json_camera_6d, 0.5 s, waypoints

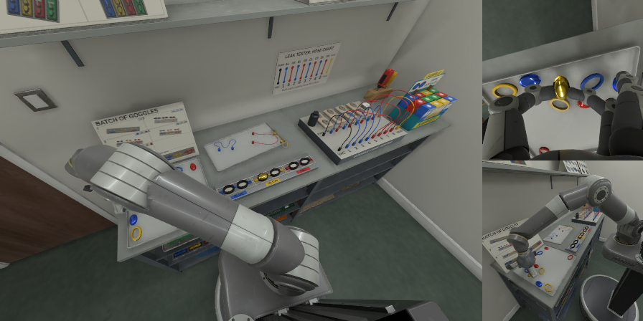R -496 178 778, 0 60 80, -11 -80 59, 19, tips 0 -24 158, 30 104 173, 0 18 160, -30 104 173. Base. Camera 1593, 0 -62 -78
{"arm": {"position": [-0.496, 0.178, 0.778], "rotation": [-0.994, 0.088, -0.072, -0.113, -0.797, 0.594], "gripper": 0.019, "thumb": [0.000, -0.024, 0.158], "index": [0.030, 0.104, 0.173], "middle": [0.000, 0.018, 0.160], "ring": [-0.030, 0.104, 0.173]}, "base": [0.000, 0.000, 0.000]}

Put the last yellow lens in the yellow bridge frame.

{"arm": {"position": [-0.406, 0.135, 0.758], "rotation": [-0.989, 0.115, -0.089, -0.145, -0.795, 0.589], "gripper": 0.004, "thumb": [0.000, -0.018, 0.156], "index": [0.030, 0.097, 0.176], "middle": [0.000, 0.009, 0.156], "ring": [-0.030, 0.097, 0.176]}, "base": [0.000, 0.000, 0.001]}
